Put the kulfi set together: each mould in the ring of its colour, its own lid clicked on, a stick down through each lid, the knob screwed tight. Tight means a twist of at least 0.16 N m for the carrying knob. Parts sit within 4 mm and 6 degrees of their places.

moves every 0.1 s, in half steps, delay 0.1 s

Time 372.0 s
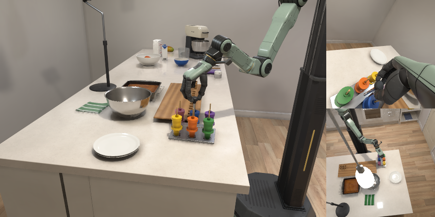C522 R538597523500600499402499479023t515532648i531573650m509575650r486549574e630575581

R500500502502518500500t507514497i498493498m499493498r500501497
R500500502502508500500t508515497m499492497r500501497
Ri498493498r500501497
Rt509515497r500501497
R500500502500502500500t509516497i498492498
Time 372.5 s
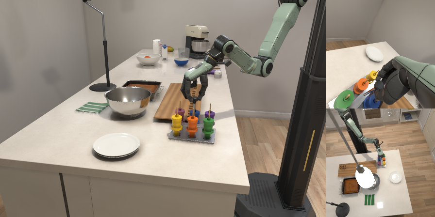C522 R538597523499600500401499487022t515533648i531573650m508575650r486550569e630574580

R500500502500512500500t510519495i498491497m500490496r500501498
R500500502500526500500
R500500502500532500500r500501499
R500500502500534500500t511519495
R500500502500534500500
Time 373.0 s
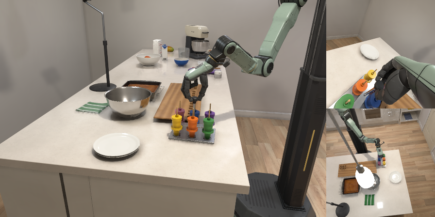C522 R538597523499600499400499508022t514533648i532572650m509575650r486552567e629573577

R500500502502534500500
R500500502502536498500t515519495
R500500504500536498500
R500500504500536500500t518518495i497492497m498487495
R500498504500534500500
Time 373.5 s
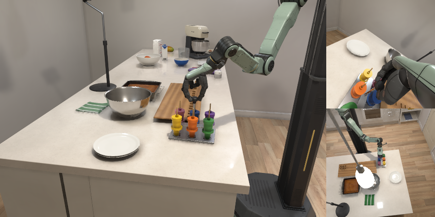C522 R538597523500600500407500538021t512534648i532573650m508574650r486552567e627569571

R500498498500524500500i497489497m499491497
hold
hold
hold
R500500496500512500500
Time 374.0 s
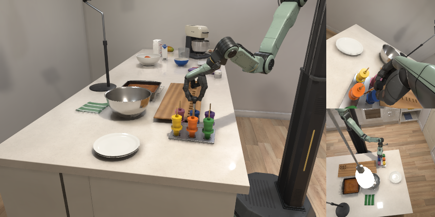C522 R538597523499600500412499548020t512533648i532573650m507573649r486552567e626567569

R500500496500524500500t517519496i496488496m500493497
R500500496500528498500
R500500498500524498500
R500500500500516500500
R500500500
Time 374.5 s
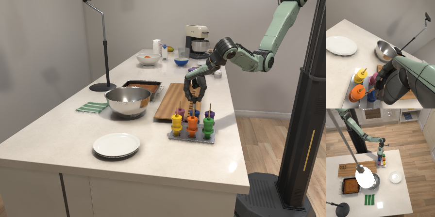C522 R538597523499600500422499562022t515533648i531573650m507575650r486552567e624564566

hold
hold
R500500500500514500500
R500500500500524500500
R500500500500528498500
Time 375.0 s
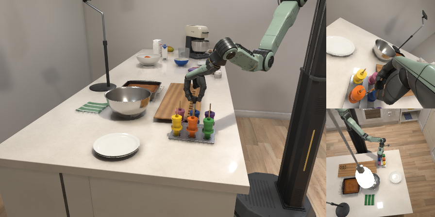C522 R538597523499600500427499568022t514533648i531573650m508575650r486552567e623562564

R502500500500526498500
R500500498500516500500
hold
R500500498500504500500
hold
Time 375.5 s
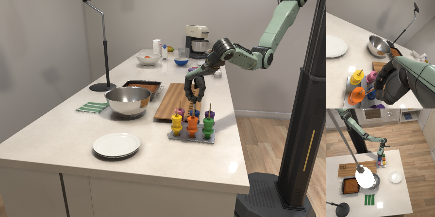C522 R538597523500600500435500576021t513533648i531573650m508574650r486552567e621559562

Rt512515497i498491497m500494498
R500500498500500500500t504505499i499497499m500498499
R500500498500498500500t500499500i500501500m500501500
R500500498500496500500
Rt501499500i500501500m500501500
R500496498t501499500m500501500
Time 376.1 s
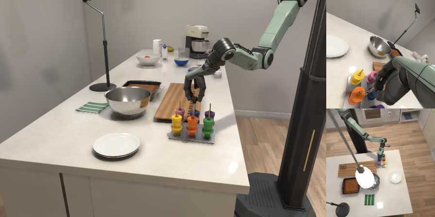C522 R538597523499600500433500574025t512531648i531576651m508575650r486552567e621560562

R500490498t501497500i500503500m500503500
R498480498500494500500t503494500i499508499m500508499r500498503
R496468498500486500500t504493500i499511499m500511499r500497507
R488460495500482500500t505497501i500507500m500508500r500497509
R477454490500480500500t504500500m500503500r500499507
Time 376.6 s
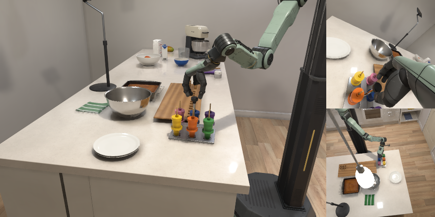C522 R536589522499600500426500567043t517525649i530586650m508587650r486548575e621559562

R462448483500482500500t503502500m500499500r500500505
R450446478500484500500r500500503
R448450476500484500500
R456458477498486500500r500500501
R471468484498492500500
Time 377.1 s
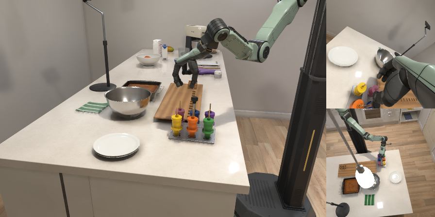C522 R524576516500600500417500555040t519526648i531586650m508586649r486548579e612548558

R483480493500496502500
R492492497
hold
hold
hold
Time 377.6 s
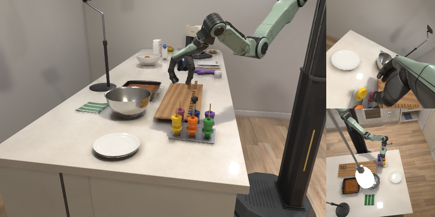C522 R522574515499600500416499554040t519526648i531586650m508586649r486549579e611546557

hold
hold
hold
hold
hold
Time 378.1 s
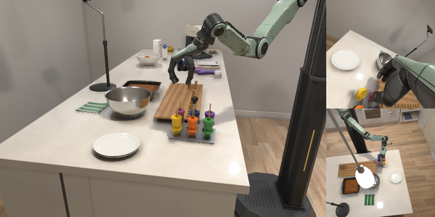C522 R522574515499600500416499554040t519526648i531586650m508586649r486549579e611546557

hold
hold
hold
hold
hold
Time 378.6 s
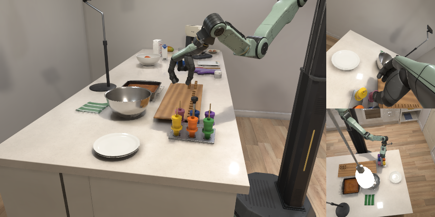C522 R522574515499600500416499554040t519526648i531586650m508586649r486549579e611546557

done
